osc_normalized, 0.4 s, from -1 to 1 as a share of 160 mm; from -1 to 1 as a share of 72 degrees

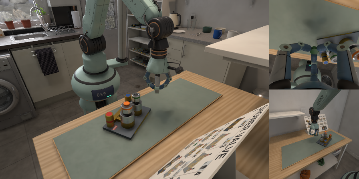R 437 141 125, 1 1 -100, -12 -99 -1, 19, tips 0 -17 131, 15 8 132, -16 9 132. Base. Camera 901 -203 469, -77 39 -51, 46 89 -2

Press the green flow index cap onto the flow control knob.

[-0.092, -0.479, 0.069, 0.000, 0.000, 0.000, 0.94, 0.000, 0.000, 0.000, 0.000, 0.000, 0.000, 0.000, 0.000, 0.000, 0.000, 0.000, 0.000]
